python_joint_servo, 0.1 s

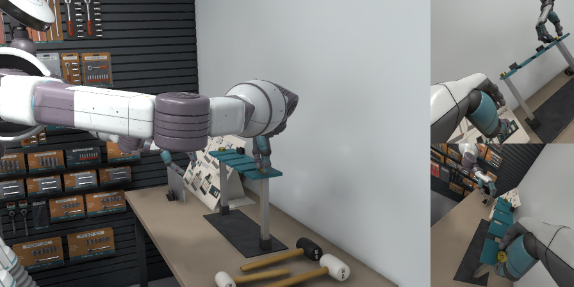R joints 100 47 -84 85 110 -61 -47, 766 -182 294, 0 -1 -100, 22 98 -1, 34, tips 22 31 153, 30 85 155, 5 85 154. L joints 86 73 -103 125 -25 -41 104, 644 257 202, 54 -15 -83, -80 21 -56, 34, tips 21 -31 153, 29 -85 154, 6 -85 154. Torso joints 512. Base. Camera 114 -1455 693, 35 91 -22, 93 -37 -4
right.servo_j([1.738, 0.827, -1.473, 1.491, 1.916, -1.073, -0.815])
right.gripper.move(0.034)
right.move_thumb(0.022, 0.031, 0.153)
right.move_index(0.030, 0.085, 0.155)
right.move_middle(0.005, 0.085, 0.154)
left.servo_j([1.496, 1.277, -1.789, 2.188, -0.430, -0.710, 1.820])
left.gripper.move(0.034)
left.move_thumb(0.021, -0.031, 0.153)
left.move_index(0.029, -0.085, 0.154)
left.move_middle(0.006, -0.085, 0.154)
torso.move(0.512)
base.move(0.000, 0.000, 0.000)

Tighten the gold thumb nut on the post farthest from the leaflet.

right.servo_j([1.672, 0.702, -1.348, 1.288, 2.003, -1.412, -1.280])
left.servo_j([1.492, 1.277, -1.790, 2.185, -0.438, -0.708, 1.827])
left.move_thumb(0.022, -0.031, 0.153)
torso.move(0.513)
